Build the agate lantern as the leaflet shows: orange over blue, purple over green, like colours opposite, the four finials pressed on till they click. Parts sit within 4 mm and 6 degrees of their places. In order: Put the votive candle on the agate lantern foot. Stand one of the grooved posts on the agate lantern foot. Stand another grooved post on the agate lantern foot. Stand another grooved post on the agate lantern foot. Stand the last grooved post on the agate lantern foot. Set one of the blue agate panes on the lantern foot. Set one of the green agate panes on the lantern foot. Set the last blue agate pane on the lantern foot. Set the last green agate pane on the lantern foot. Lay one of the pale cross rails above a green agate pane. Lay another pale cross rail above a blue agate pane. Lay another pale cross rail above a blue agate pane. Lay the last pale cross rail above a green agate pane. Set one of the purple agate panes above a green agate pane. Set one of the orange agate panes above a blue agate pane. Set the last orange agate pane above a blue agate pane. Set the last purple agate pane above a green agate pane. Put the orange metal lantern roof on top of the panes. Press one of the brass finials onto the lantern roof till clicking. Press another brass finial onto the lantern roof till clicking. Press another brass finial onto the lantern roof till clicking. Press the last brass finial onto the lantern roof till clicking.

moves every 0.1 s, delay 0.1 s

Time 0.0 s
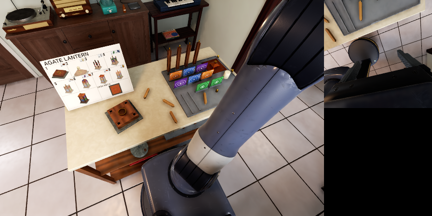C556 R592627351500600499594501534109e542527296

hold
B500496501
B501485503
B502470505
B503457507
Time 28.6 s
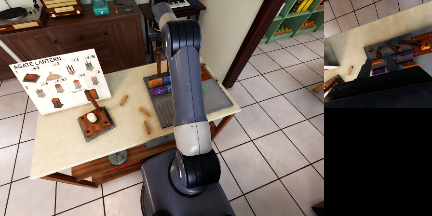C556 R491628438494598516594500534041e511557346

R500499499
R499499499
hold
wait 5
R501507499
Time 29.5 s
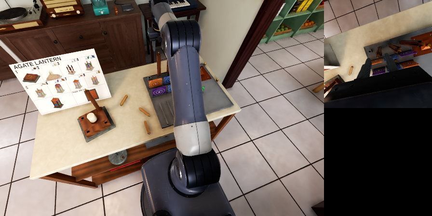C556 R491628438494598516594500534041e510557346

R501515499499500500500
R501520499
R501521499
R501523499
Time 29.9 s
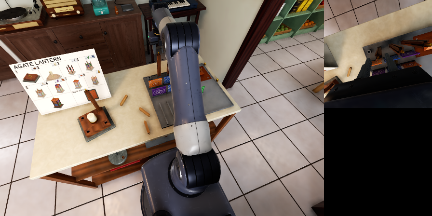C556 R491635438494599515594500534041e510559347

R501522499
R501519499
R500513499
R500507499
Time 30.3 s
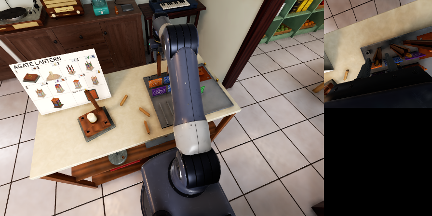C556 R491644438494599515594500534041e510561349

R500503499
R501501499
hold
R501499499500500500460
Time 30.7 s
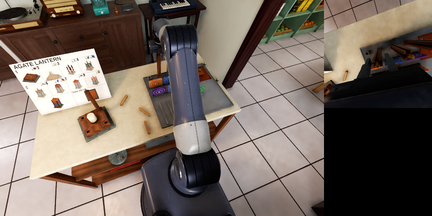C556 R491646438494599516594500534041e510562349

R500499499500500500460
R500499499500500500463
hold
hold
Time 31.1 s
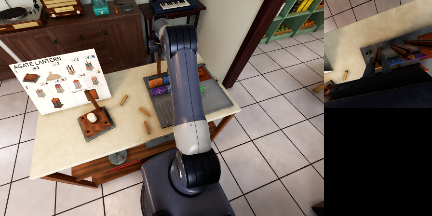C556 R491646438494599515594500534019e510562349

hold
R501498499
R501493499
R501487500
R500481500
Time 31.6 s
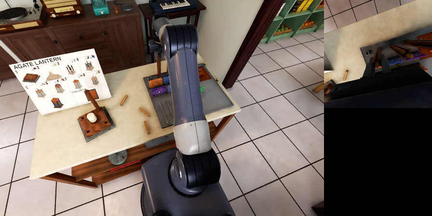C556 R491644438494599515594500534019e510562349

R500478499
R500481499
R501488499
R501494499
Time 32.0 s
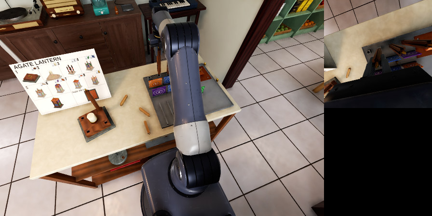C556 R491636438494599515594500534019e510560348

hold
R500499499
hold
R500498499
R500490499
R498480497
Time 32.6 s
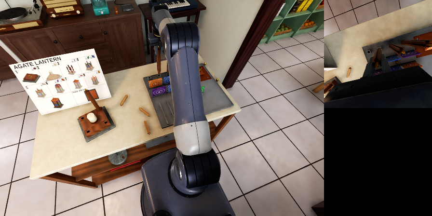C556 R491635438494599515594500534019e510559347

R490468491
R481460483500499500500
R471460476500498500500
R465469471500497500500
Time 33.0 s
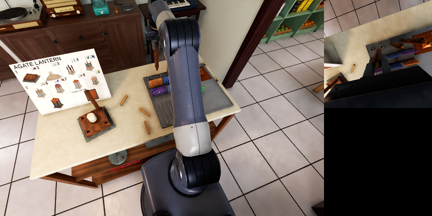C556 R487623434494599516594500534019e509554343

R461476467500497500500
R460480466500497500500
R459482466500497501500
R457482465500497501500
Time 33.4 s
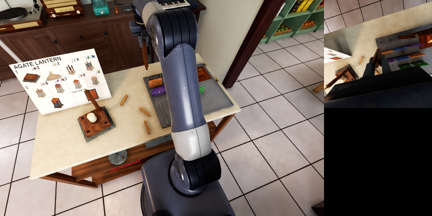C556 R471612421494599516592500538019e503546333

R459482465500497500500
R458481465499497500500
R459481465499497500500
R459482465500497501500
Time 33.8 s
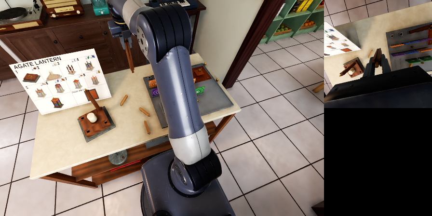C556 R452604406493599515591500542019e497541323

R459482466500497501500
R459482466500497500500
R459481466500497500500
R460482466500497501500
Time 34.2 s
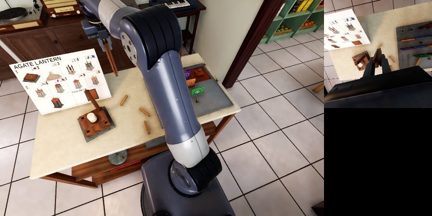C556 R434597391493599515589500546019e491539316

R459482465500497501500
R459482466500497500500
R458481466500497500500
R459482466499497500500
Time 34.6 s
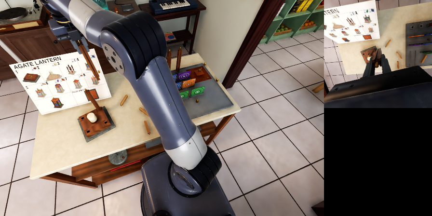C556 R416589377492598515587500550019e484540312

R460484466499497501500
R461488467500497501500
R464503469500497500500
R469520473500497500500
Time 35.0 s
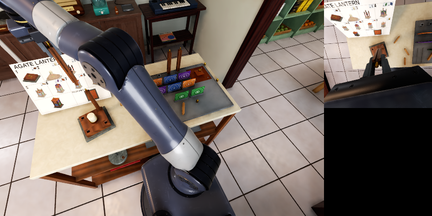C556 R398583362491599514584500554019e472547309

R476537480
R484547486500499501500
R491552491
R494553493
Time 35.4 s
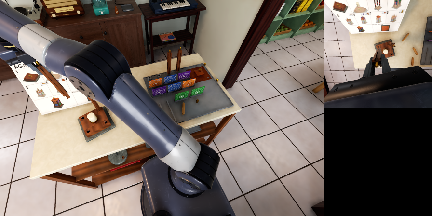C556 R387597353491599514583500556019e467549306

R496554495
R498553497
R500546499
R501538499500499500500
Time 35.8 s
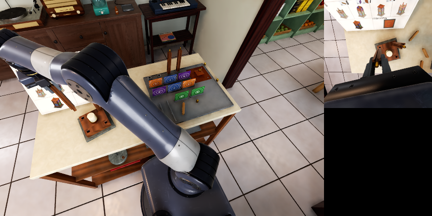C556 R384621351491599514583500556019e465551305

R501526499
R501517499
R501508500
hold
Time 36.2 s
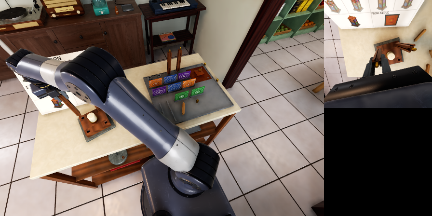C556 R384634351491599514582500557019e463553306

hold
hold
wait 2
R503498499
hold
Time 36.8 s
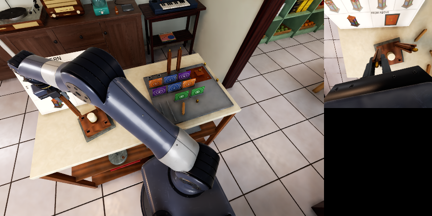C556 R384635351491599514582500557019e463554306

R502499500
hold
hold
hold
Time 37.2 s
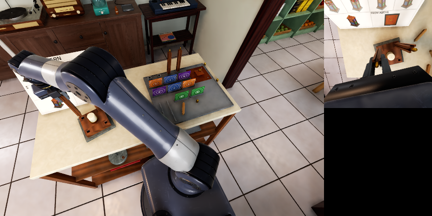C556 R384635351491599514582500557019e463553306

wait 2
R502504499500501500500
R502509499
R501510499
R501508500
R501510500
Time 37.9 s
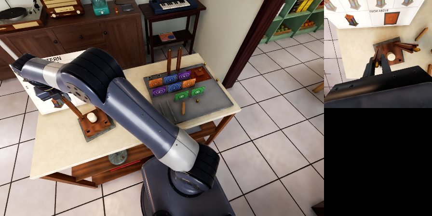C556 R384638351491599514583500556019e462554306

R501513500
R501513499
R501510499
hold
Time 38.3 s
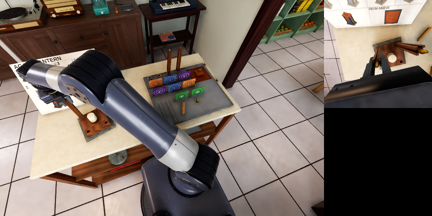C556 R384643351491599514583500556019e461556307

R502500500
hold
hold
R501500500500500500515
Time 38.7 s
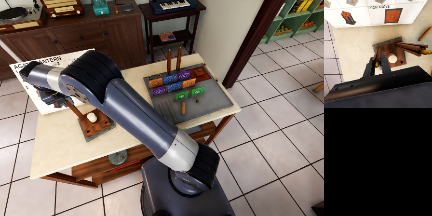C556 R384645351490599514583500556019e461556307

hold
hold
hold
R501497499
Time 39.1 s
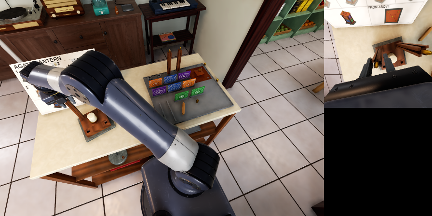C556 R384645351491599514583500556034e461556307

R501493499
R501487499
R501480500
R502474500
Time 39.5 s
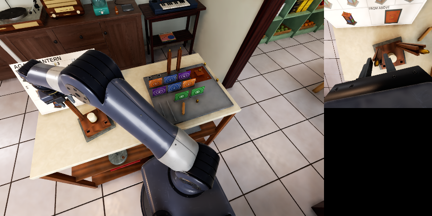C556 R384642351491599514583500556034e461555307

R502472500
R503472501
R510475506500501500500
R520479514
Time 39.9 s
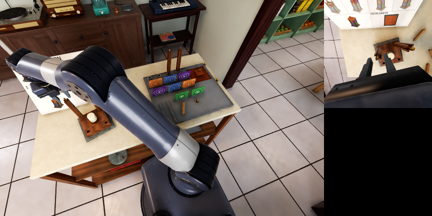C556 R385631351490599514583500556034e464552306

R532485522500502500500
R540489528500503500507
R544492531
R544495531501502500500
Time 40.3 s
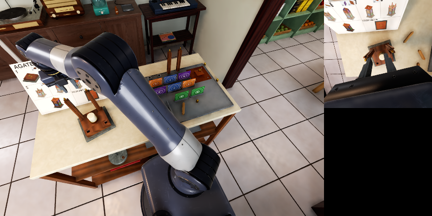C556 R397624360491599514584500554040e472546308

R544497531501503500500
R544497532500503500500
R544498532500503499500
R544499531
